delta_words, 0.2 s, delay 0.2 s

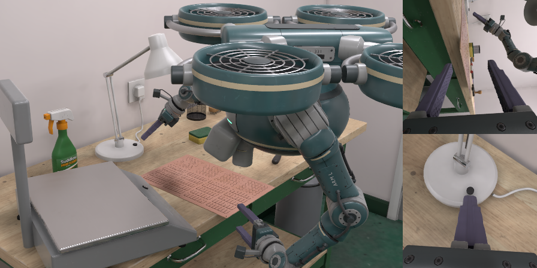R -179 741 1778, -67 73 9, 11 -2 99, 0. L 129 781 1301, -39 0 92, 0 -100 0, 60. Camera 1648, 1 38 93, 100 -3 0

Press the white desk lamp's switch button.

R left 3 down 1 away 1 L right 0
